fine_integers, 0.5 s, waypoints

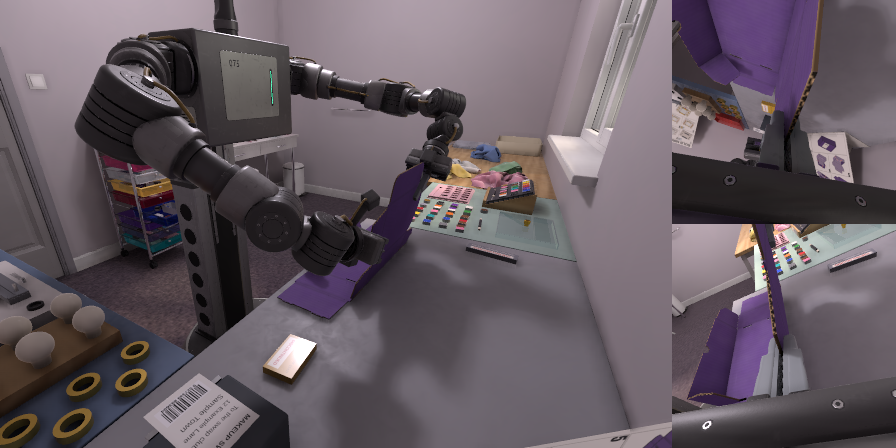R 602 -176 914, -1 94 -34, 99 -4 -14, 2. L 612 58 948, -11 -70 -70, 99 -1 -14, 3. Base. Camera 834 -732 1197, -46 80 -39, 86 51 2
60212,-17568,91351,-15359,-13379,-9210,204,61163,5795,94803,17642,18416,-8731,296,0,0,0

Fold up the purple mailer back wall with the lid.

60193,-17517,91371,-15400,-13479,-9203,2234,61120,5829,94844,17610,18397,-8687,0,2,1,-2
